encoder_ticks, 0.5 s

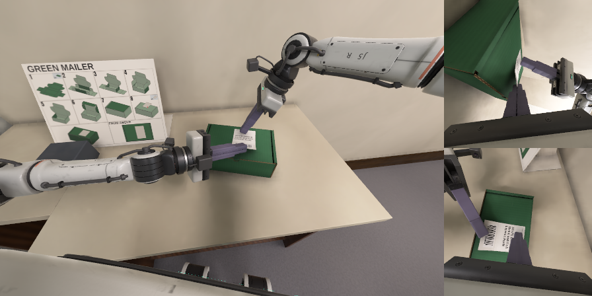R joints 105 18 -107 71 -57 67 -44, 551 -6 100, 0 38 -93, 100 -2 0, 0. L joints 55 55 -80 130 7 -22 -14, 459 -2 104, 56 -79 -25, 39 -1 92, 0. Torso joints 272. Base. Camera 148 12 439, 66 10 -74, 15 -99 0
3245,2251,825,2850,1403,2807,1551,0,2674,2672,1139,3523,2130,1792,1894,0,272,0,0,2048

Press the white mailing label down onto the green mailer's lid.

3236,2249,822,2852,1395,2795,1551,0,2675,2672,1138,3522,2131,1794,1894,1,272,0,0,2048
